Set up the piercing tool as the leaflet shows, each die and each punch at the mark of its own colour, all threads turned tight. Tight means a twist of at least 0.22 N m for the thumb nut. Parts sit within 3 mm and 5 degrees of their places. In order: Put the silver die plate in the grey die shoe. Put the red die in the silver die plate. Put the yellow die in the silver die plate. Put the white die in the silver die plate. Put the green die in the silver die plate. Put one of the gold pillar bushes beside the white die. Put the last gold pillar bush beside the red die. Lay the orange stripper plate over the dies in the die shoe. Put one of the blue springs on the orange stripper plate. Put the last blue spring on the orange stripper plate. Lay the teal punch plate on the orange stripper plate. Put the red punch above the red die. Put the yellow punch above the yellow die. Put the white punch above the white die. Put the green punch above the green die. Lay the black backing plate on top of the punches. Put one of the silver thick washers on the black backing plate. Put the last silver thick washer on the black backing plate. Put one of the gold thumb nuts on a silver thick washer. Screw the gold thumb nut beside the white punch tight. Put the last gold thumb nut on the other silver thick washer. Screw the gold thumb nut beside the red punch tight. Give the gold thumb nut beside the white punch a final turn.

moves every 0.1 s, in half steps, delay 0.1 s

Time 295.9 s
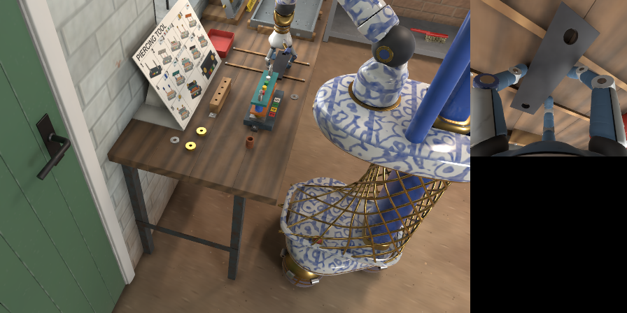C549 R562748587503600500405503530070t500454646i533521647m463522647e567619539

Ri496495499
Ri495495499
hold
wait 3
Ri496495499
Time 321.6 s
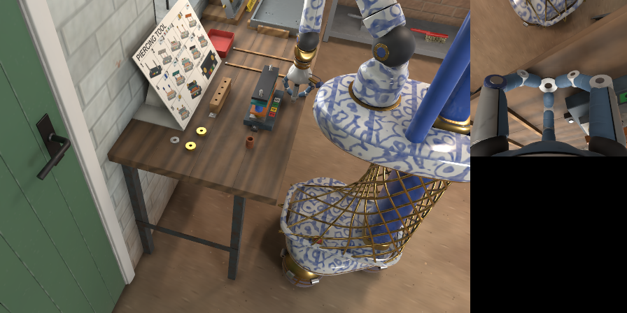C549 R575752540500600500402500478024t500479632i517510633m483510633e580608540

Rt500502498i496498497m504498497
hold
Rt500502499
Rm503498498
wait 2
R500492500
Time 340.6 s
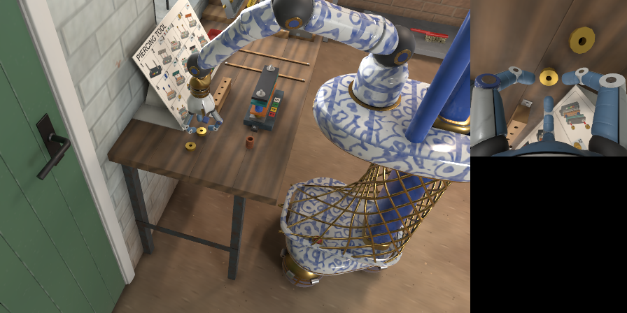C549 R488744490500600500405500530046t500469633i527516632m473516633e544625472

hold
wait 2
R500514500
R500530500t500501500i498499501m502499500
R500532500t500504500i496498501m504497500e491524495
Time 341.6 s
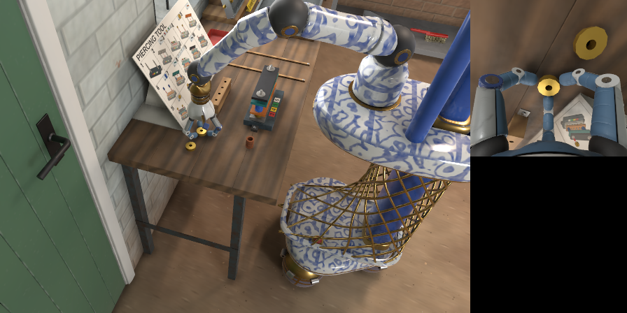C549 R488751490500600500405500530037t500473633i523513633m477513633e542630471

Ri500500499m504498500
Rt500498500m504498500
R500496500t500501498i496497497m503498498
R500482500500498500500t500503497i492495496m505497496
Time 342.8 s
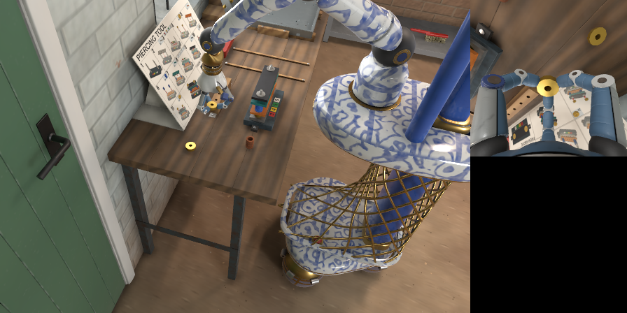C549 R498727499499600500400499505028t500476632i519511632m481510631e553607478

R574468569501472497500
R574468569502472499500e542458539
R575468570502472499500e545462535
R575468570499472498500
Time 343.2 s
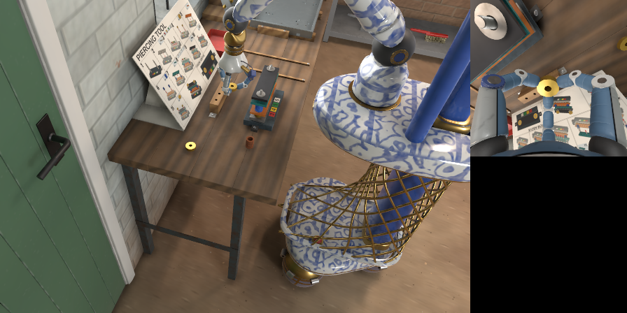C549 R515720514499600500402499483028t500477632i519511632m481510631e563596488

R574468569499472498500
R574468569501472497500
R574468567502472499500
R568472563502476499500
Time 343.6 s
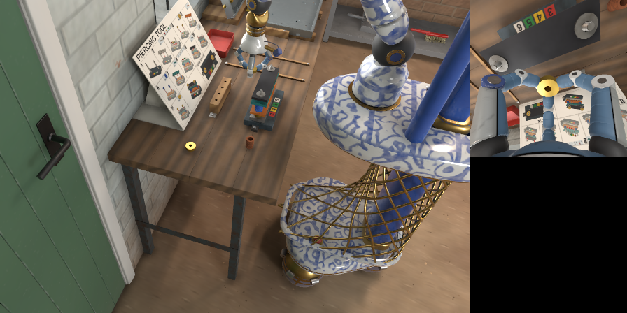C549 R532713529500600500408500462028t500477632i519511632m481510631e575588497

R560478555501480497500
R540496538501486497500t500505498i492493495
R521514519500492500500
R508514508500496500500
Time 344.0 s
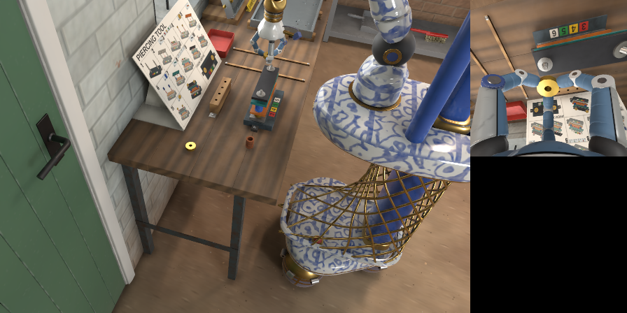C549 R544709540500600500415500448028t500477632i519511632m481510631e583584502

hold
R500500500
hold
hold
hold
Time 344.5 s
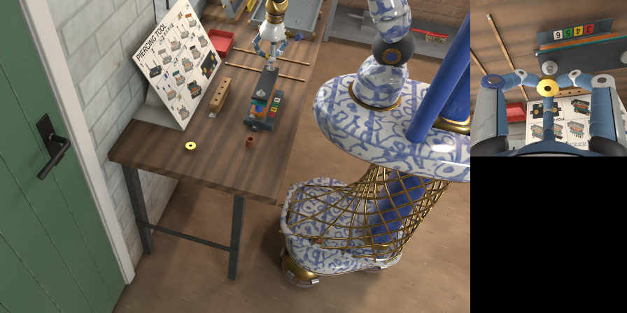C549 R545711541500600500416500446028t500476632i519511632m481510631e582585503

hold
R502500499
R503504497501500497500
R505508496
R504508494501500497500
R504506494501500497500
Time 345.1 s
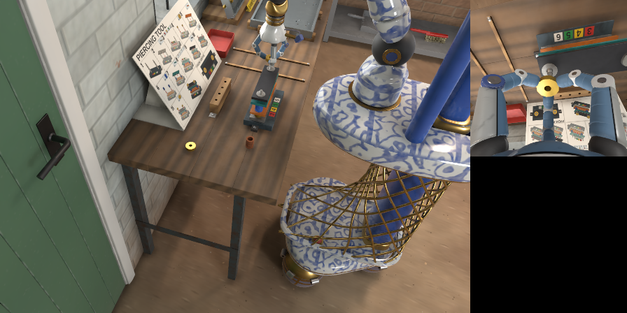C549 R546712540502600500416502446028t500476632i519511632m481510631e581586503

R505508496
R505508496501500497500
R505508496
R503510497
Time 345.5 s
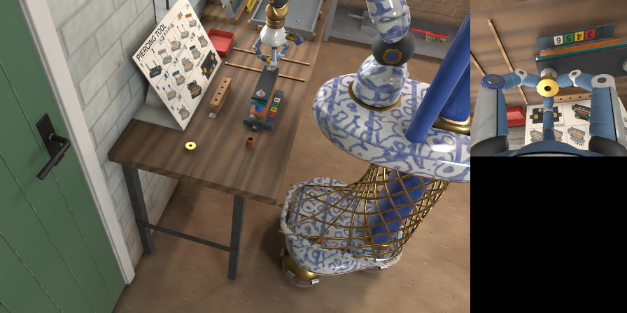C549 R547714539503600501416504446028t500476632i519511632m481510631e580586503

R502510499
R500510500t500506497m507497497
R500510500
R500510500
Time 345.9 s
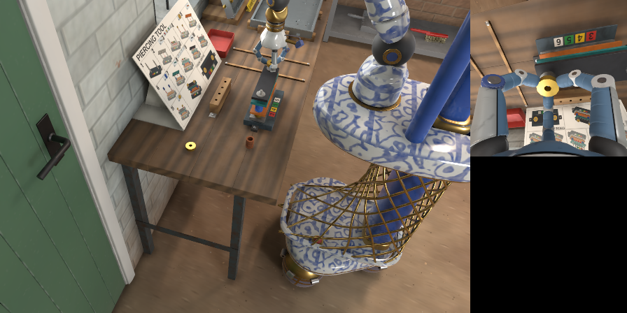C549 R547716539504600501416504446028t500476632i519511632m482510632e578587503

R500508500
hold
R500500500
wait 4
Ri491495494
Rt500505498i492495495m506497498
Rt500502499i496498498m503499499
Rt500499500i500499500m501500500
Rt500499500i501500500m499500500
Rt500498500i501500500m499501500
Rt500498500i502501500m498501500
Rt500497500i503502500m497502500
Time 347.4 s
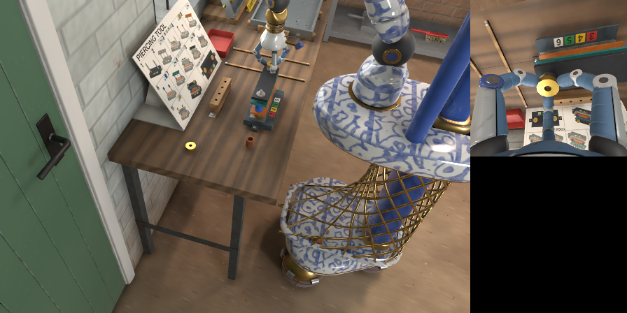C549 R547717539503600501416504446032t500474632i521512632m480511632e578587504

hold
Rt500499500m497502500
Ri501501500
hold
hold
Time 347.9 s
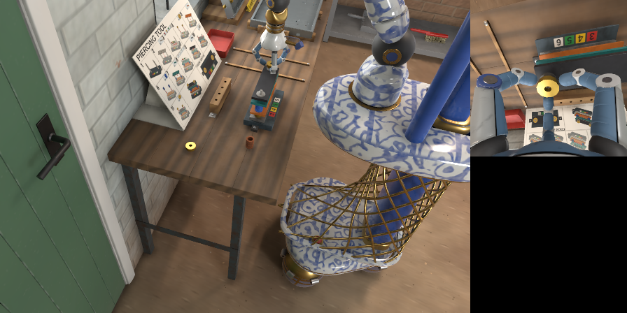C549 R548717539504600501416504446038t500472632i523513632m477513632e578588504

Rt500500501i501500501
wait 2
R501498502499500503500
R503498501499500507500
R503500501499500507500
hold
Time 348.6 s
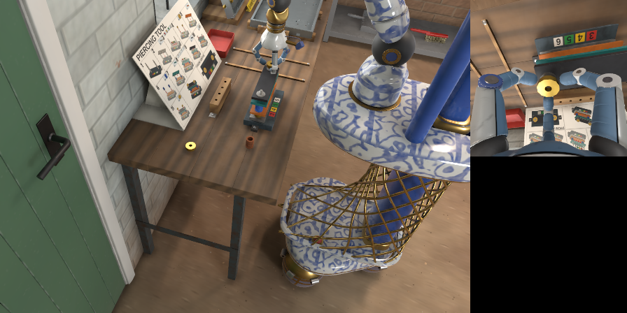C549 R548717539501600501416501446039t500472633i524514633m476513632e579587505

hold
hold
Rt500502500i498500500
R500500500500502500500t500506500i495498500m504498501
hold
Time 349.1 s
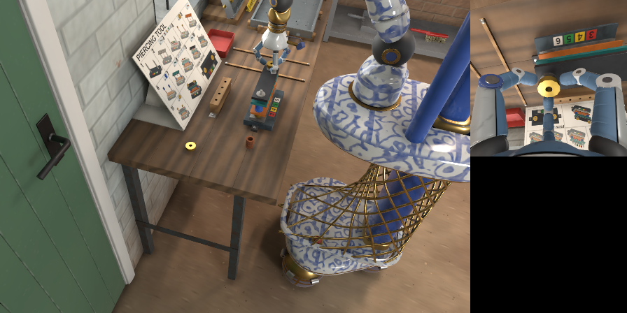C549 R548717539500600500416500446038t500473633i524514633m476513632e580587505

Ri495497500
Rt500498499i499499499
R500498500499508498500t500501498i496497497m504498497
R500500500497546499500t500505496i492495494m508496494
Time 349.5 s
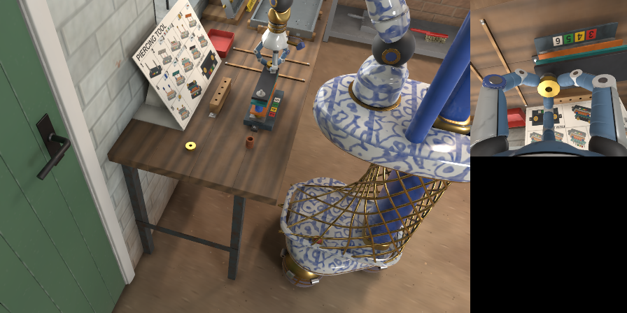C549 R548717539500600500415500447031t500476633i521512633m480512633e580587505

R500500500498586501500t500508496i489493493m511494493
R500500500500606500500i488494494
R500500500499608498500t500507497i488494493m510493494
R500498500499608498500
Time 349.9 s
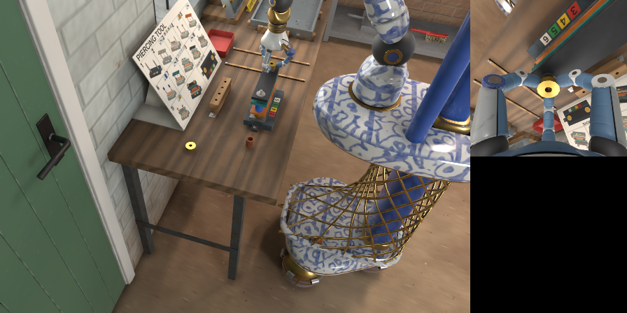C549 R548717539500600500400500510028t500477631i519510632m482511631e577588502

R499500498500608500500t500507496e478508468
R499500498500608500500
R501500497499608498500
R499500498499608498500
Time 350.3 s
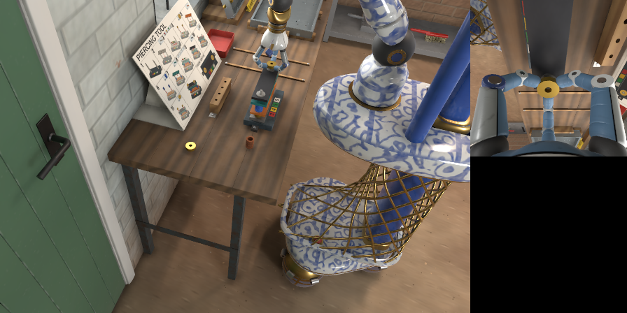C549 R548717539500600500440500580028t500478631i519511632m481510632e572589496

R499500498500608500500e475516467
R501500497500608500500
R501502497499608498500
R499502498499608498500
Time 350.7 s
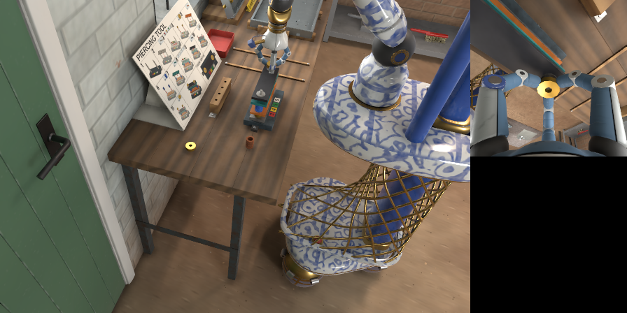C549 R548717539500600500519500598028t500478631i519511632m481511632e567593489

R498502496499610498500
R500502496499608498500e475526465
R501502497499608498500
R499502498499608498500
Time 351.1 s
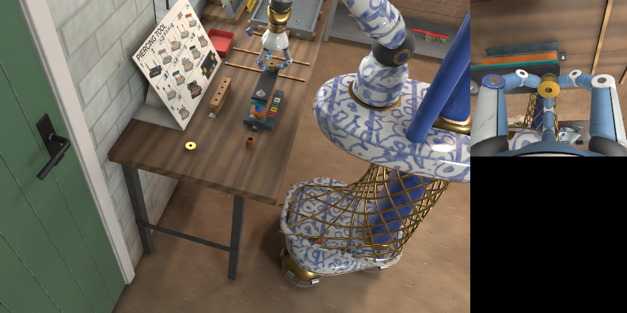C549 R548717539500600500586500551028t500478631i519511632m481511632e562597482

R499502498499608498500
R501502497499608498500e475534467
R501502497499602498500t500505497i491495495m508495495
R499502498499566498500t500502500i497498499m503498499
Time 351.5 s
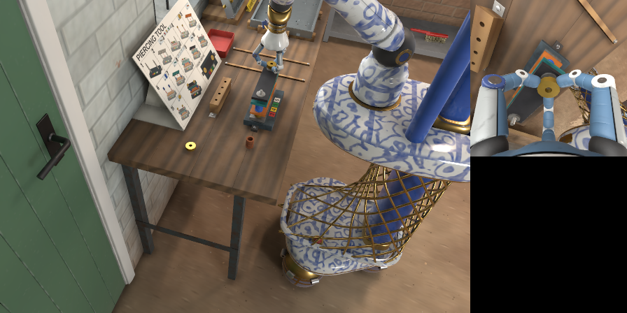C549 R548717539500600500596500472028t500478631i519511632m481511632e557604476

R499502498499528498500t500499500i500501500m499500500
Rt500499500i500501500m499501500
R501504497500494500500t500498500i501501500m498501500
R501502497500454500500t500498500i501501500m498501500
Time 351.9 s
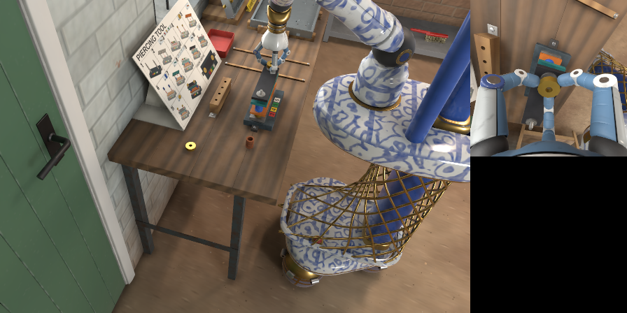C549 R548717539500600500588500452031t500476631i521512632m480512632e555607473

R500500500500412500500t500497500i502501500m497501500
R501500502501394502500e521472528
R501500502501390502500i501501499
R500498500501390502500m499501500
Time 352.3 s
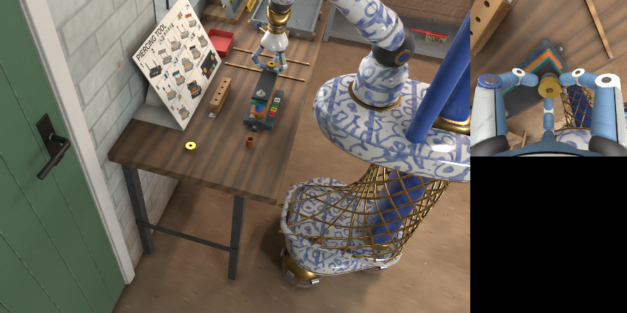C549 R548718539500600500599500515036t500473631i523513632m478513632e558602477

R500498500501392502500i501501500m499501500
R501498502501392502500t500499501e521478528
R500498500501392502500
R500498500501392502500m499500501
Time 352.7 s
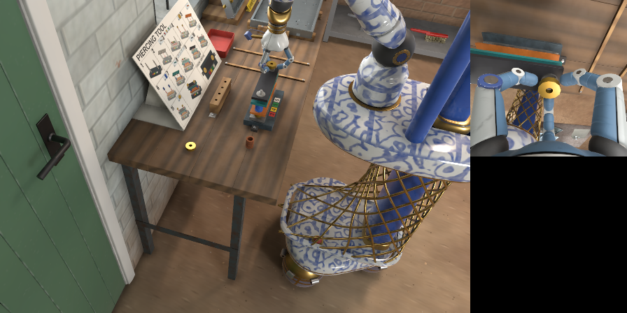C549 R548717539500600500555500584039t500472632i524514632m477514632e563596484

R501498502500392500500
R501498502500392500500
R500500500501392502500
R500500500501392502500
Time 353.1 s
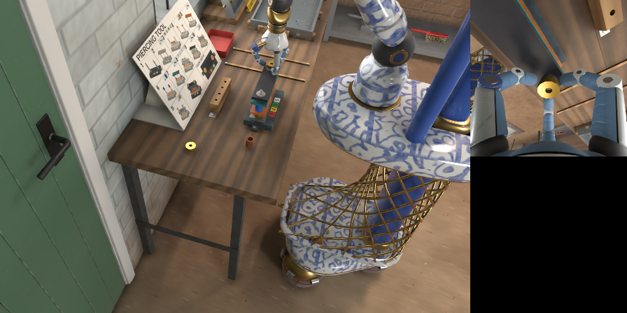C549 R548717539500600500475500597040t500472632i524514632m476514633e569592491

R500498500500392500500
R500498500500392500500
R500498500501392502500e518492523
R501500502501392502500
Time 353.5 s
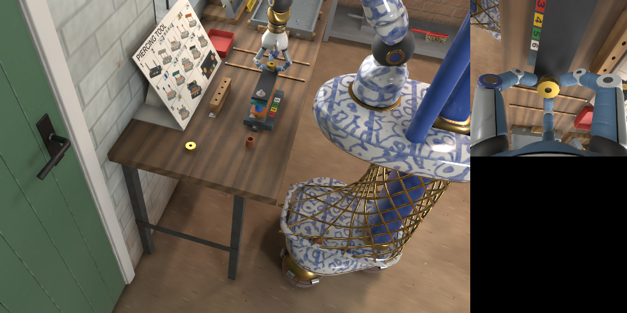C549 R548717539500600500411500546040t500472632i524514632m476514633e574589498

R501500502500392500500
R499498503500392500500
R500498500501392502500
R500500500503392501500
